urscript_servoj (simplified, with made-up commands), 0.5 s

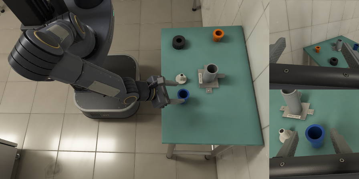R joints 67 29 28 121 105 22 10, 465 -375 922, 78 21 -59, 26 -97 0, 62. L joints 48 -23 -8 143 75 79 43, 315 237 1181, 81 -58 -7, -58 -81 -4, 110. Torso joints 542. Base. Camera 399 -706 1721, -11 39 -91, 99 3 -11
right: servoj([1.1715, 0.5124, 0.4941, 2.1101, 1.8349, 0.3820, 0.1750])
right: rq_move(111)
left: servoj([0.8393, -0.3981, -0.1356, 2.4943, 1.3101, 1.3788, 0.7425])
left: rq_move(0)
set_torso([0.542])
set_base([0.000, 0.000, 0.0000])

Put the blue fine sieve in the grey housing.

right: servoj([1.0788, 0.6042, 0.4374, 2.0610, 2.0034, 0.3808, 0.0040])
right: rq_move(118)
set_base([0.000, 0.000, 0.0004])
